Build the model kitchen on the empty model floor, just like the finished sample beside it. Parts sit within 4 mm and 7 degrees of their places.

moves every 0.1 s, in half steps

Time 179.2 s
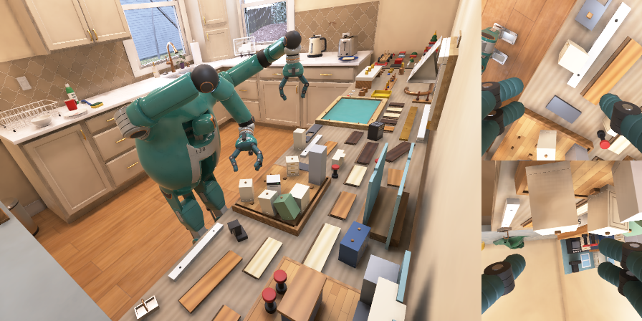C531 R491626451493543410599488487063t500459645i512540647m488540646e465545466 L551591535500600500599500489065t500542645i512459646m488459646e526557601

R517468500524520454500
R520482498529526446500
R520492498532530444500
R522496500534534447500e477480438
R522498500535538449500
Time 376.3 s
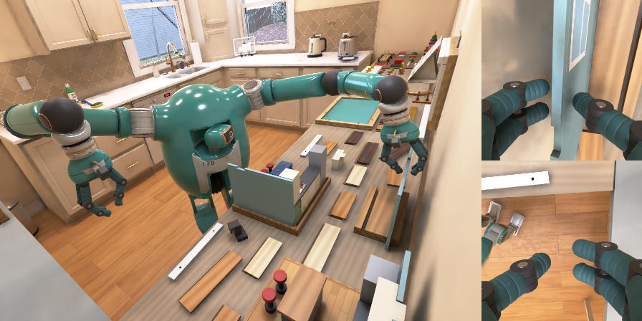C531 R409592367501600500441500419019t500482646i512517647m488517646e348545410 L605612399525595482423531555018t500517645i512482646m488482647e581568483

Lt500495500i500504500m500505500
Lt500495500i500504500m500505500
Lt500495500i500504500m500505500
Lt500495500i500504500m500505500
Lt500495500i500504500m500505500
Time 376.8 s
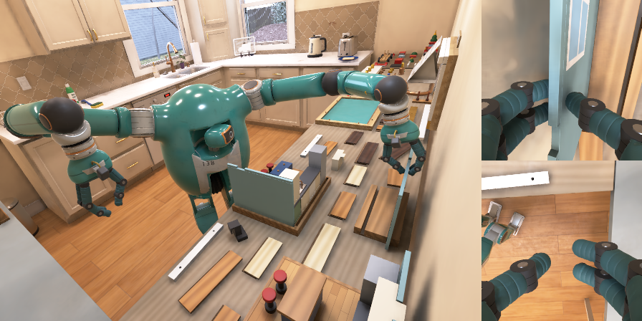C531 R409592367501600500441500419019t500482646i512517647m488517646e348545410 L605612399525595482423531555006t500511646i512487647m488488647e580568483

Lt500501500i500505500m500501500
Lt500493497i500505498m500506497
Lt500485492i500510495m500512494
Lt500477487i500515492m500517491
Lm500516492
Li500515493m500517492
Lt500479489
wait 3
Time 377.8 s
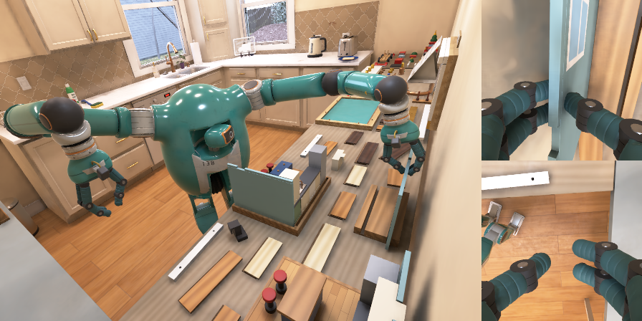C531 R409592367501600500441500419019t500482646i512517647m488517646e348545410 L605612399525595482423531555003t500509645i512489646m488490646e580568483

L500488500
L500474500
L497458499
L494450502
L482462505505502504500
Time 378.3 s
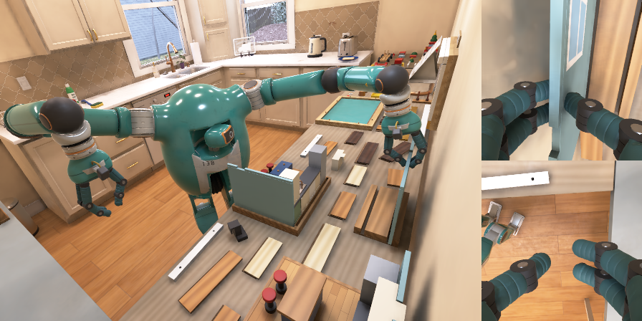C531 R409592367501600500441500419019t500482646i512517647m488517646e348545410 L605604399525595482423531555002t500509645i512490646m488490646e580564482

L465480512508500509500
L440492519513500513500e495486496
L423496526519500516500e494486495
L408498529522500521500
L401502532524500525500
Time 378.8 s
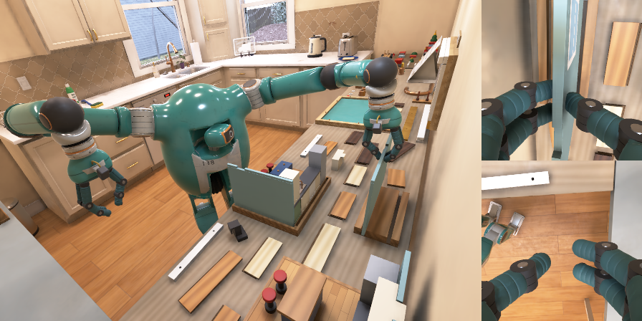C531 R409592367501600500441500419019t500482646i512517647m488517646e348545410 L588602405513599496420513559002t500510645i512490645m488490646e578561481

L401498532524500525500e493484490
Re501496502 L407498530523500523500m500515494e490470492
L422498527520500518500e492478491
R498496501500500500500 L439496520515500514500e491482494
L462506512510500510500e495492496
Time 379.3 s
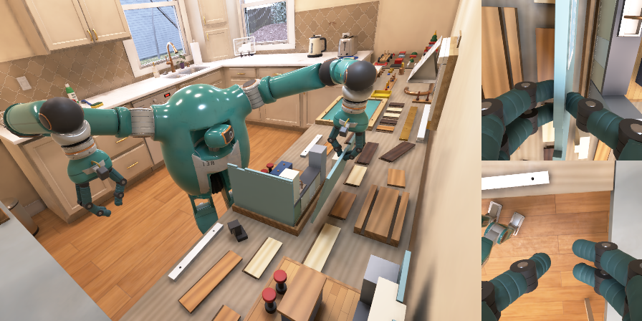C531 R409592368501600500441500419019t500482646i512517647m488517646e348545410 L565602414495599515420487559002t500510645i512490645m488491646e576557479

L482506505505500507500e497494499
L494508502e500498500
hold
R500500500
hold
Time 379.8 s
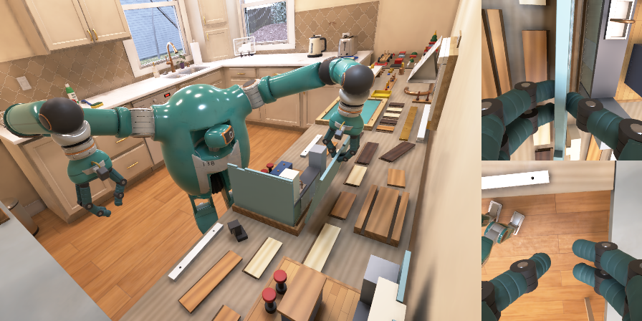C531 R409592367501600500441500419019t500482646i512517647m488517646e348545410 L562603415493598517420484558002t500510645i512490645m488491646e576556479

L498498501
L492502506501500502500
L485502510502500503500
L481502511501498504500
L477502513501498504500
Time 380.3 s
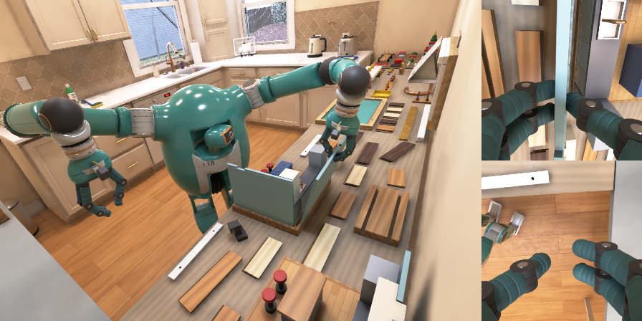C531 R409592367501600500441500419019t500482646i512517647m488517646e348545410 L559604416491598517421482558002t500510645i512490645m488491646e577556480

L484502511
L488500508501500502500
L492500503
L496500501501500502500t500478488i500513495
L498500501
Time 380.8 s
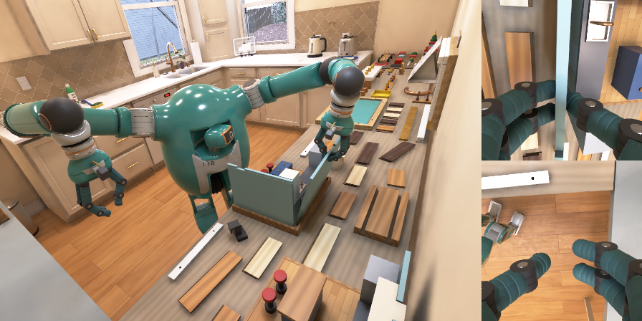C531 R409592367501600500441500419019t500482646i512517647m488517646e348545410 L556604418489598518421481558002t500510645i512490645m488491646e577556481

hold
hold
hold
L498500501
L498506501
L498508501500498500500
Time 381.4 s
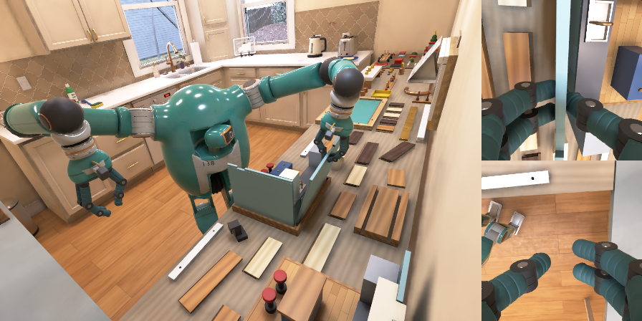C531 R409592367501600500441500419019t500482646i512517647m488517646e348545410 L556605418489598518420480557002t500510645i512490645m488491646e577557481

L500510500
L501508502499498498500
L505504504498498497500
L505500504497496492500
L499498506497498492500
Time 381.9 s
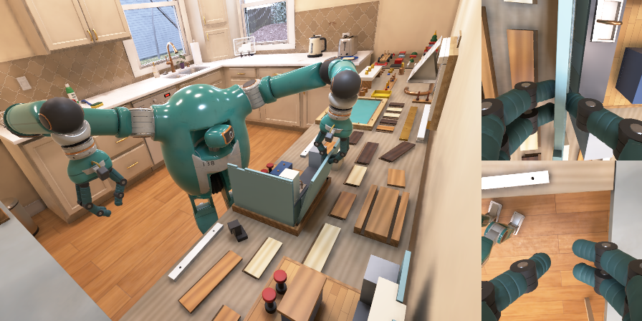C531 R409592367501600500441500419019t500482646i512517647m488517646e348545410 L557607419492598516418485556002t500510645i512490645m488490646e578557482

L492498506495500493500
L491496504495500493500
L491496504495500493500
L489496505495500493500
L489496505495500493500
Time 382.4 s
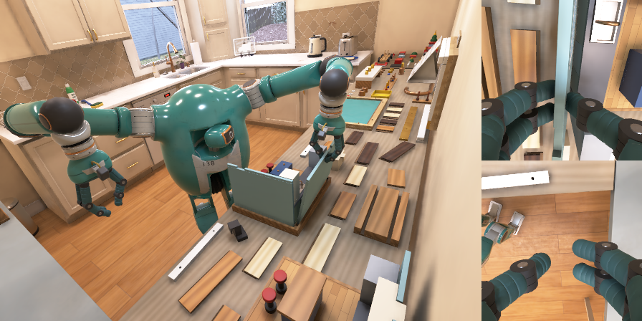C531 R409592367501600500441500419019t500482646i512517647m488517646e348545410 L554606420499599511418492557002t500510645i512490645m488490646e579556485

L489496502495500493500
L489498502495500493500
L489498505495502493500
L489498505497500495500
L491498504497500495500
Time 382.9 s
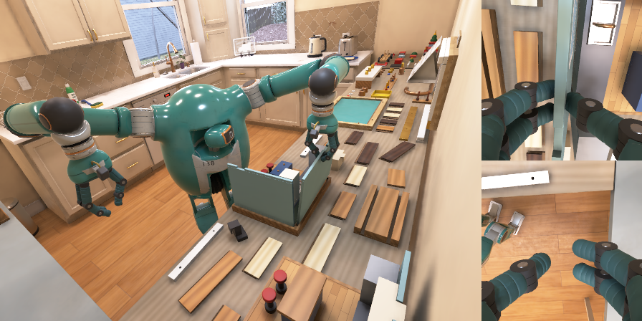C531 R409592367501600500441500419019t500482646i512517647m488517646e348545410 L552606421504600507418499557002t500510645i512490646m488490646e579554486

L491498504497500495500
L488498504497502495500
L488498504497502495500
L489498505497500495500
L489498505495500493500
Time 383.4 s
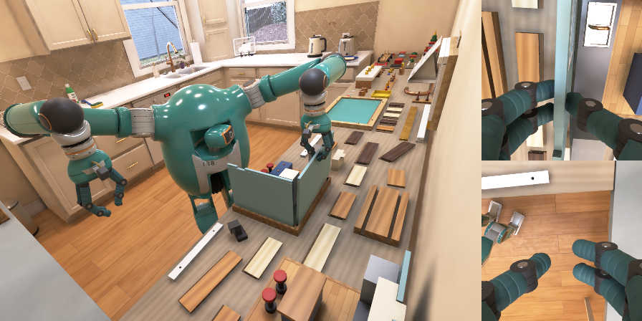C531 R409592367500600500441500419019t500482646i512517647m488517646e348545410 L549606423510599504419506558002t500510645i512490646m488490646e579554486

L489498505495500493500
L488498504497500495500
L490500500496502498500
L491502497
L492504496497500499500
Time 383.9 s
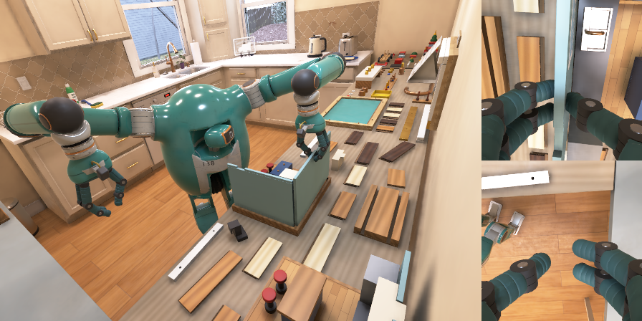C531 R409592367500600500441500419019t500482646i512517647m488517646e348545410 L546606423513599500419510558002t500510645i512490646m488490646e578553486

L492504496496500501500
L496506501496502501500
L501506504496500501500
L502508506496500501500
L502508506496500501500
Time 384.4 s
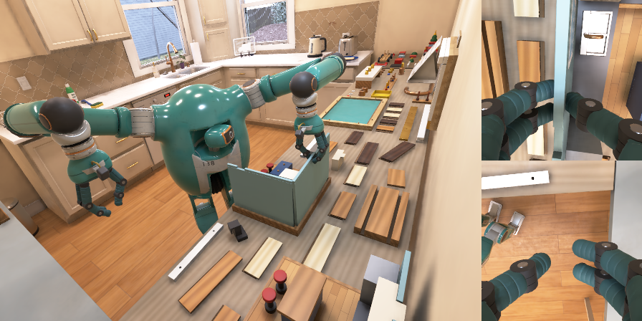C531 R409592367501600500441500419019t500482646i512517647m488517646e348545410 L546608423512599496420512558002t500510645i512490646m488490646e579554488

L502508506497500502500
L502508506497500502500
L502508506496500501500
L503508505
L503508505498500501500
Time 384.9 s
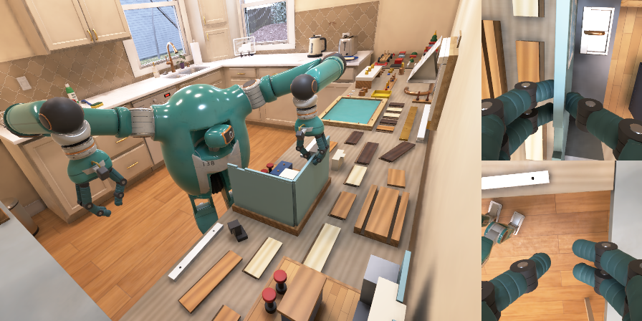C531 R409592367501600500441500419019t500482646i512517647m488517646e348545410 L546611425512599493420513558002t500510645i512490646m488490646e581555491

L502508506498500501500
L502510506
L501510504
L501510504500500500500e499494506
Le498498501
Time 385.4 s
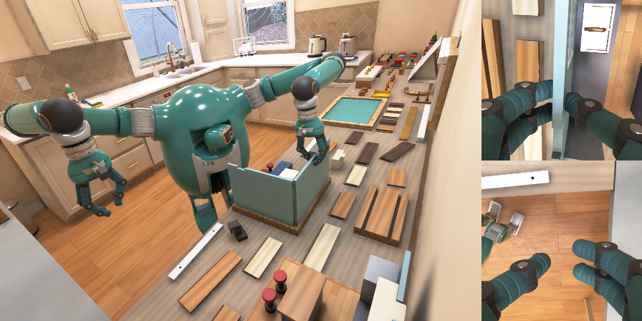C531 R409592367501600500441500419019t500482646i512517647m488517646e348545410 L547612426511599491420514558002t500509645i512490646m488490646e581555494

hold
hold
L501508502
L500500500500500500500
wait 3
L500498500
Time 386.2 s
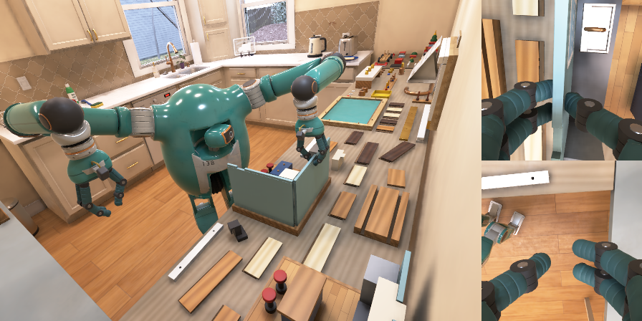C531 R409592367501600500441500419019t500482646i512517647m488517646e348545410 L547612426511599491419514558002t500509645i512490646m488490646e581555494

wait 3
L500500500t500485492i500510496m500512495
Lt500496498i500503499m500504499
Lt500501500i500499500m500499500
Lt500502500i500498500m500498500
Lt500503500i500496500m500496500
Lt500504500i500495500m500495500
Lt500506500i500494500m500495500
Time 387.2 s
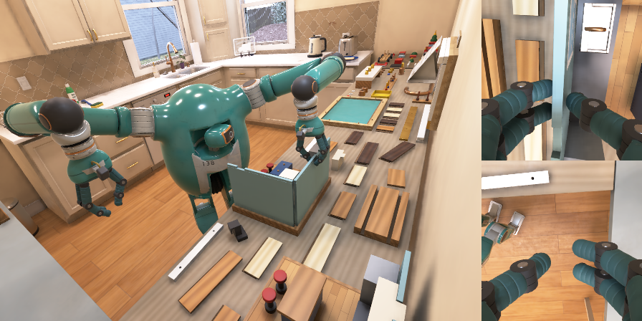C531 R409592367501600500441500419019t500482646i512517647m488517646e348545410 L547612426511599491419514558010t500513645i512486646m488486647e581555494

Li500497500
hold
Lt500502500
hold
hold
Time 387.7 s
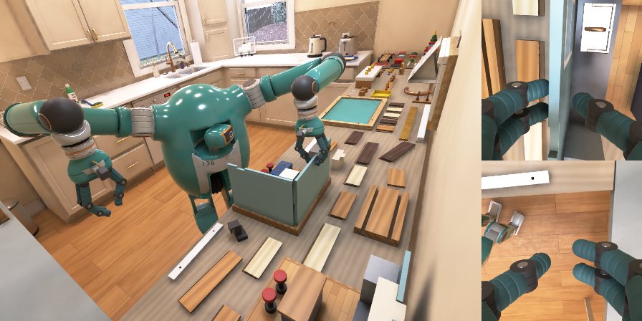C531 R409592367501600500441500419019t500482646i512517647m488517646e348545410 L547612426511599491419514558018t500518645i512483646m488483647e581555494

hold
hold
hold
L500492500502500503500
L499482498505500507500
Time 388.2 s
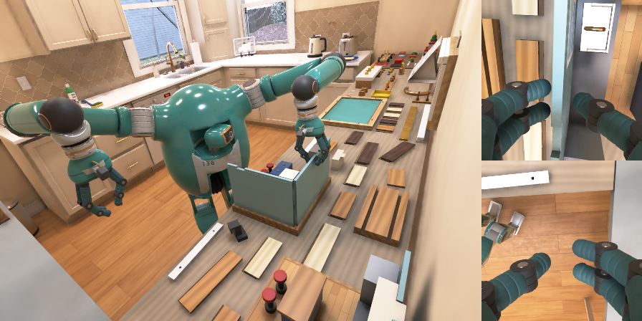C531 R409592367501600500441500419019t500482646i512517647m488517646e348545410 L547611426510599492419513558019t500519645i512483646m488483647e581555494

L499470498508500512500
L500464500510500515500
L502468499508500512500
L502478499506500508500
hold
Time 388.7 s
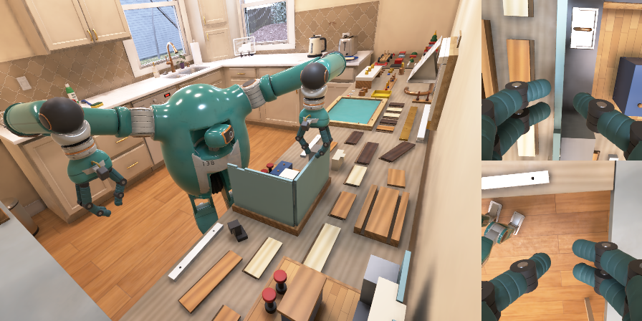C531 R409592367501600500441500419019t500482646i512517647m488517646e348545410 L547603426500600499419501558019t500519645i512483646m488483647e580553493

L500498500
hold
hold
Lt500503502i500497502m500497501
Lt500516505i500484505m500484504
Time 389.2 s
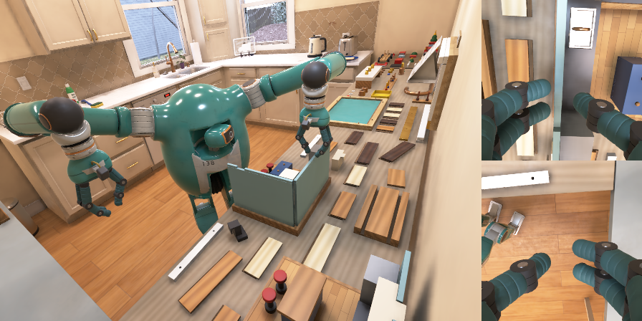C531 R409592367501600500441500419019t500482646i512517647m488517646e348545410 L547603426500600500419500558019t500519645i512482647m488482647e580553492

Lt500537505i500469504m500468504
Lt500546501i500454501m500454501
Lt500542496i500461497m500461497
Li500472495m500472495
Lt500513496i500485496m500485496
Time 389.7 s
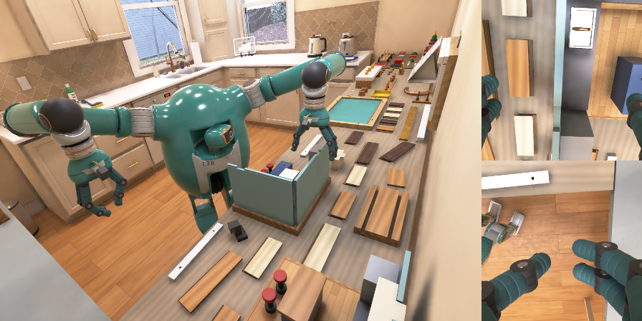C531 R409592367501600500441500419019t500482646i512517647m488517646e348545410 L547603426500600500419500558120t500571647i512434649m488434649e580553492

hold
hold
Lt500500499
L508496502t500491500i500508500m500508500
L521486505t500488500i500512500m500512500
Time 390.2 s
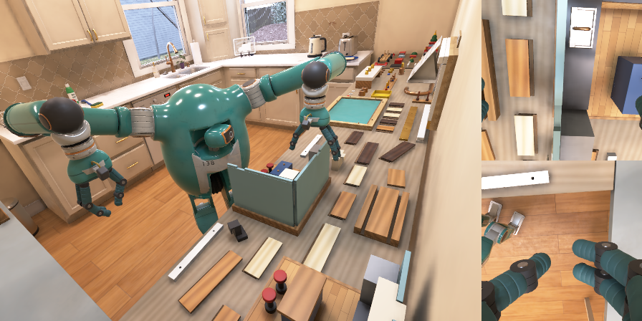C531 R409592367501600500441500419019t500482646i512517647m488517646e348545410 L547603426500600500419500558126t500573646i512428647m488428647e580553493

L541484511500498500500t500489500
L569492518502496499500t500491499i500510499m500510499
L594500523502496499500t500493499i500510499m500510499
L613500527500496500500t500494500i500511500m500511500
L620500529500494500500t500494500i500512500m500512500e507502549
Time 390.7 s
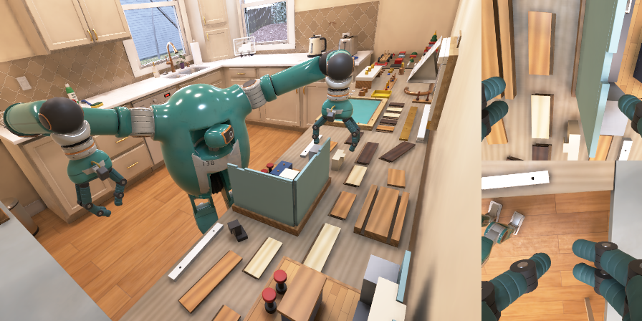C531 R409592367501600500441500419019t500482646i512517647m488517646e348545410 L568601430500600500417500556095t500558645i512446646m488446646e583554503

L621502531500494500500t500493500i500512497m500512497e504500541
L621516531499496498500t500493500i500512494m500512494
R500500500 L622536530501494497500t500492500i500512488m500512488
L622556530501494497500t500492498i500506493m500505493
L622578530499494498500t500491495i500504493m500504493
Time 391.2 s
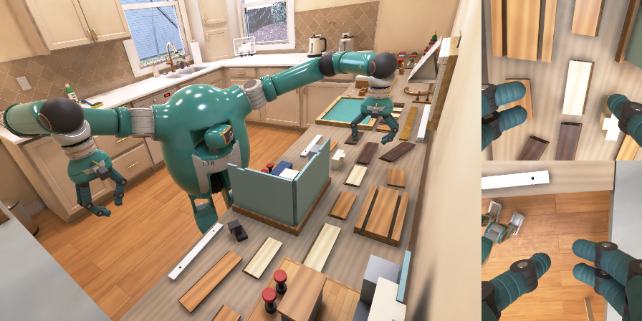C531 R409592367501600500441500419019t500482646i512517647m488517646e348545410 L601608438500600500414500551067t500548645i512464637m488464637e584557511

L618592530t500491491i500501497m500501497
L611596528501496497500t500493493i500501498
L594594523501496497500t500495493
L567588517t500497498i500501500m500501500
L540572509499498498500t500498502i500503500m500503500
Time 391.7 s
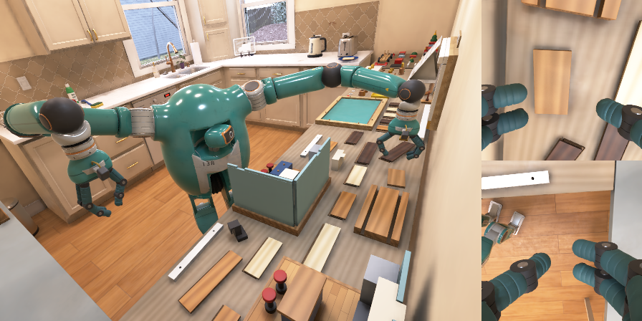C531 R409592367501600500441500419019t500482646i512517647m488517646e348545410 L628633445499600500412499548054t500537635i512465634m488465634e586568506

L518546502t500500499i500501500m500500501
L504524499t500500498i500499500m500499500e500504493
L502510499t500500496
Lt500500498i500499500
hold
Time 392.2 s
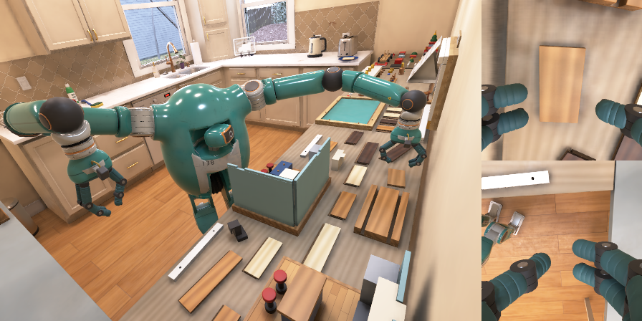C531 R409592367501600500441500419019t500482646i512517647m488517646e348544410 L631640445500600500412500547054t500536634i512465634m488465634e586571505

hold
L504508509
L510520518
L511540519
L510558518502500499500
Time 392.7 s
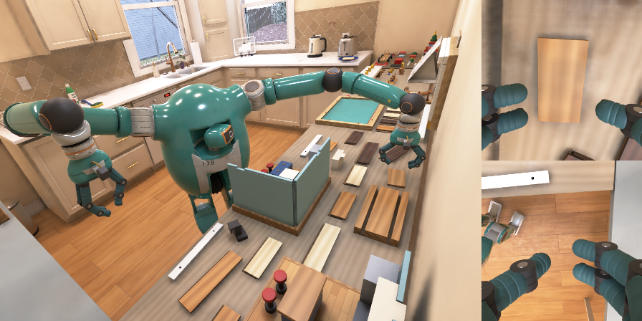C531 R409592367501600500441500419019t500482646i512517647m488517646e348544410 L632644448500600500412500547054t500536633i512465634m488465634e586572506

L507566510
L502562503
L500546500
L500528500
L500512500
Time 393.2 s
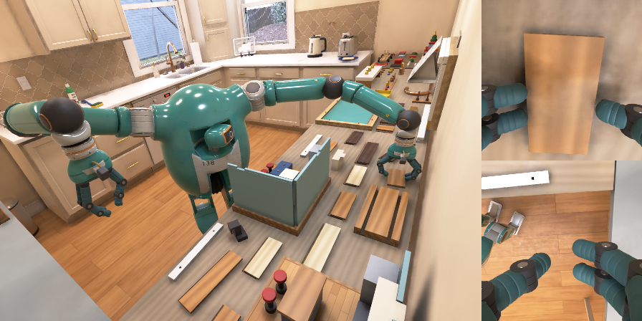C531 R409592367501600500441500419019t500482646i512517647m488517646e348544410 L633658449500600500412500547054t500536633i512465634m488465634e587579504

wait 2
Lt500497497
Lt500495496
hold
Lt500500502i500502500m500503500
Lt500500502i500505499m500505499
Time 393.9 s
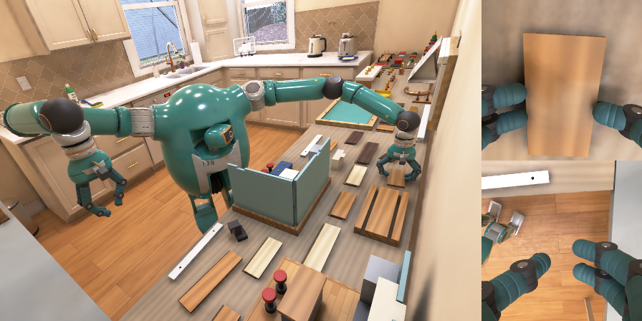C531 R409592367501600500441500419019t500482646i512517647m488517646e348544410 L633659449500600500412500547051t500533631i512465634m488465634e587579504

hold
Lt500499501
Lt500498500i500502499m500502499
hold
hold
Lt500497499i500502499m500502499
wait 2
L500500500
hold
L500496500
L500494500
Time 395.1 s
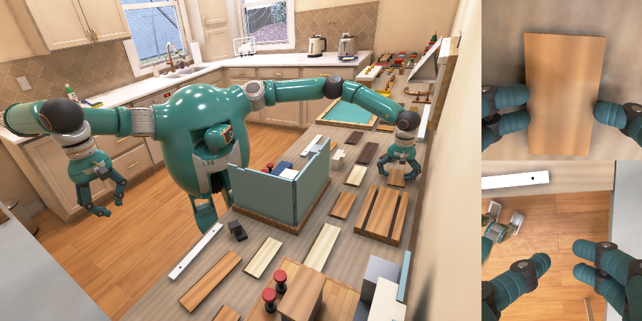C531 R409592367501600500441500419019t500482646i512517647m488517646e348544410 L633658449500600500412500547049t500533632i512467633m488467633e587579504

L500492500t500495498i500504499m500504499
L500492500
Lt500494498i500505499m500505499
L500498500m500505498
hold
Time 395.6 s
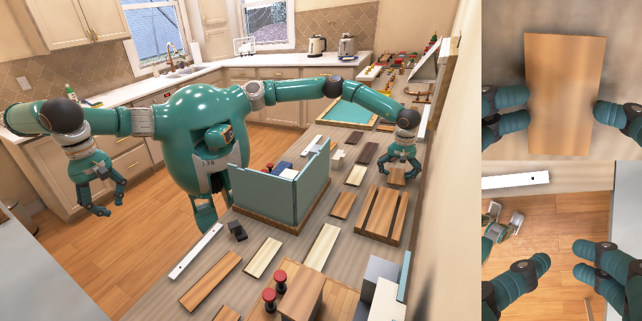C531 R409592367501600500441500419019t500482646i512517647m488517646e348544410 L633657449500600500412500547049t500533632i512467633m488467633e587578505

hold
L500486500
L496470498500502500500
L480446492
L460428484501504502500
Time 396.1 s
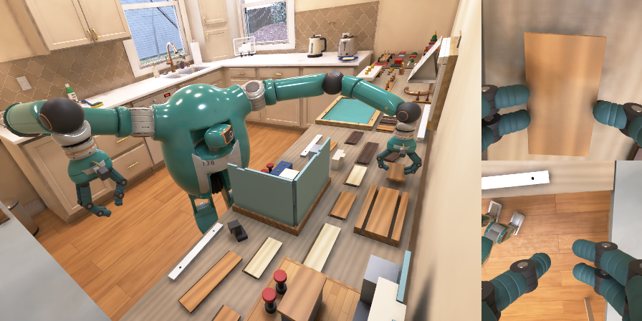C531 R409592367500600500441500419019t500482646i512517647m488517646e348544410 L630648448501600500413500548049t500533632i512467633m488467633e587574507

L436412474501508502500
L413408465500510500500
L398408458498510501500
L391408454499512503500e493460500
L389408455501512502500e493462486
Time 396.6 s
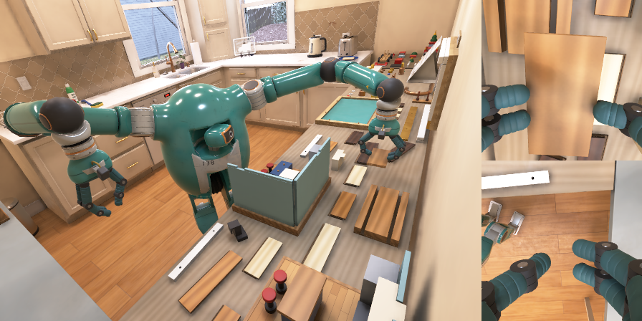C531 R409592368500600500441500419019t500482646i512517647m488517646e348544410 L605623438501600500418501557049t500533632i512467633m488467633e585563511

L387408456501512502500
L386410454499512503500
L388414453499512503500
L391434454501512502500
L389454455501514502500
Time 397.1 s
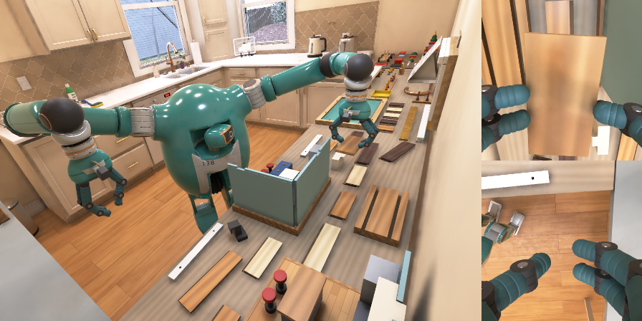C531 R409592368500600500441500419019t500482646i512517647m488517646e348544410 L577602428500600500424500565049t500533632i512467633m488467633e583556502

L389476455501514502500e484484441
L389492455499512503500e480486436
L389500455499512503500
L392502456500512500500
L402500460500510500500
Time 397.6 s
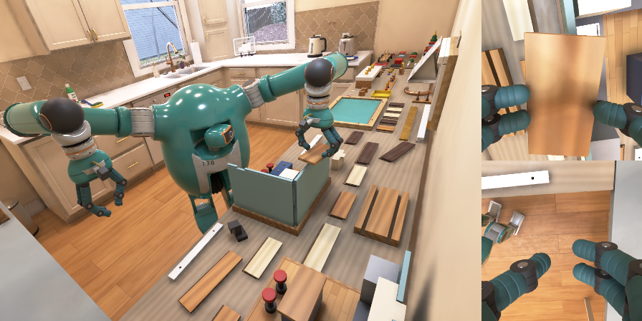C531 R409592367500600500441500419019t500482646i512517647m488517646e348545410 L544599415500600500433500575049t500533632i512467633m488467633e577553483

L417500467498508501500
L441500478499506503500
L467500487501504502500
L485500493500502500500
hold
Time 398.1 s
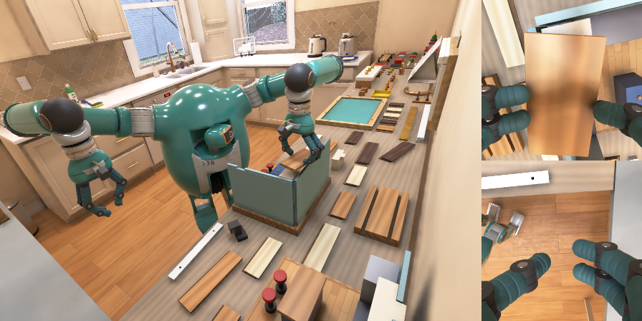C531 R409592367500600500441500419019t500482646i512517647m488517646e348544410 L532599410500600500436500577049t500533632i512467633m488467633e572553473

hold
hold
B497499505
B489495518
L499498503 B478490536
B469485551
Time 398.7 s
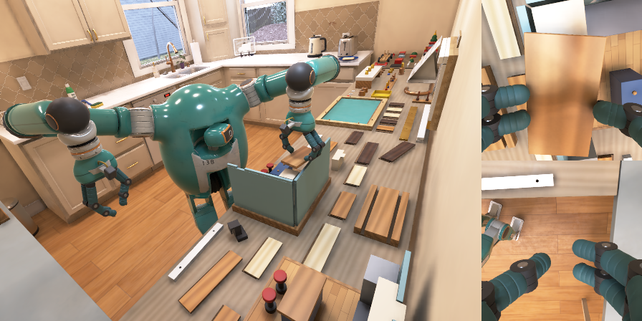C531 R413592368500600501446501416019t500482646i512517647m488517646e349545408 L534600418500600501432499574049t500533632i512467633m488467633e569553483

B464483559
B464483560
B469485553
B477489538
B488494520
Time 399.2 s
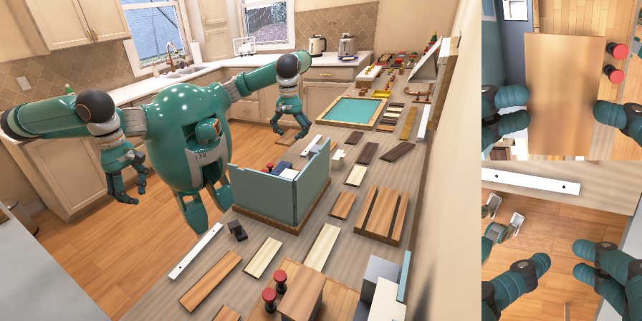C531 R423591376501600500464500407019t500482646i512517647m488517646e353544402 L531599449500600500419500559049t500533632i512467633m488467633e554553519

hold
L505502497
hold
hold
hold
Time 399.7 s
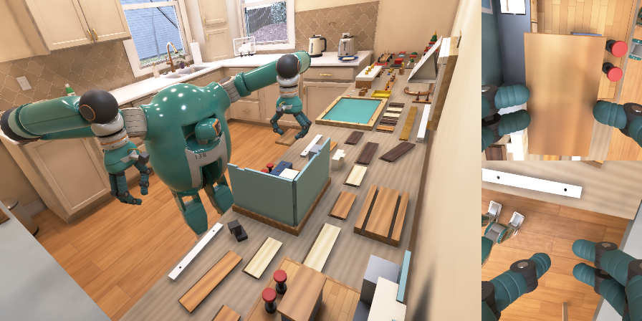C531 R424592376500600500464500407019t500482646i512517647m488517646e353545401 L532599450500600500418500558049t500533632i512467633m488467633e553553520

hold
hold
L502502499
L501508497
L501520497500498500500
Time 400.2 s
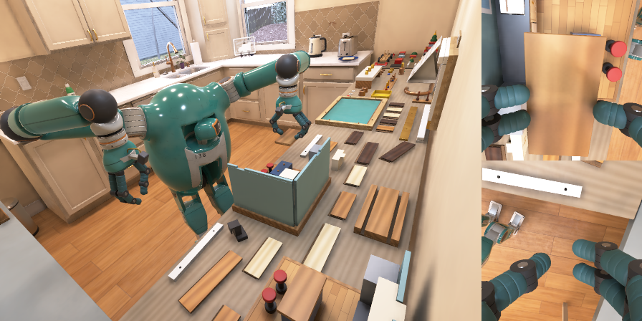C531 R424592376500600500464500407019t500482646i512517647m488517646e353544401 L531600449500600500418500558049t500533632i512467633m488467633e553553520

L501540497
L502558499
L500572500
L500578500
L500574500
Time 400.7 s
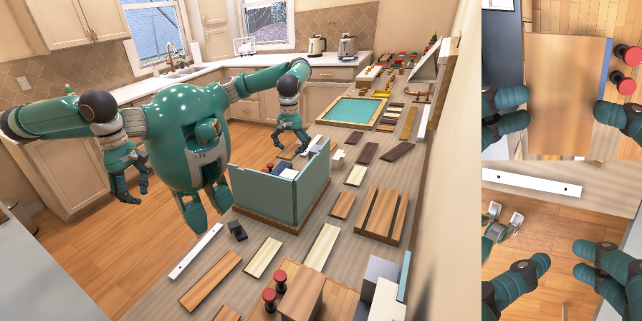C531 R424592376500600500464500407019t500482646i512517647m488517646e353545401 L532616449500600500418500557049t500533632i512467633m488467633e555561520

L500564500
L500546500
L500528500
hold
L500502500
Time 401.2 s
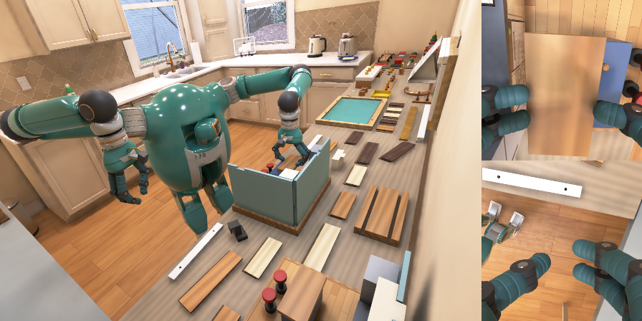C531 R423592376500600500464500407019t500482646i512517647m488517646e353544401 L531627449500600500418500557049t500533632i512467633m488467633e556566520

hold
R500500500
hold
L495500503
L488500508
L477500516e500490507
L469502522
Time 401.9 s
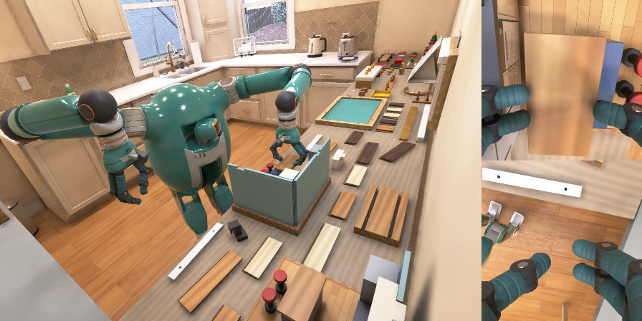C531 R423592376500600500464500407019t500482646i512517647m488517646e353544401 L529627451500600500418500557049t500533632i512467633m488467633e556565521

L469510522
L472520519500500500500
L485520513
L493514507
hold
